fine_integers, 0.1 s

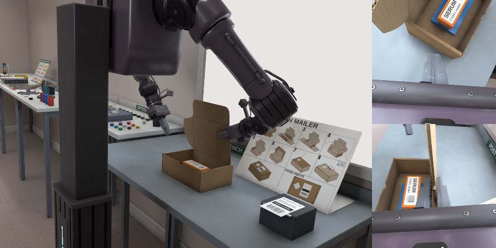R 450 15 193, 4 91 -42, 99 2 14, 8. L 372 275 151, 17 -54 -82, -90 -43 9, 0. Base. Camera -443 -874 505, 61 76 -22, 79 -61 6
45001,1451,19325,-14662,-16292,-10857,787,37184,27460,15148,22836,-14010,6303,0,0,0,0

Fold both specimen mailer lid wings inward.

45009,1525,19253,-14702,-16297,-10881,40,40173,29903,16195,22910,-12006,7037,0,-6,-1,-1
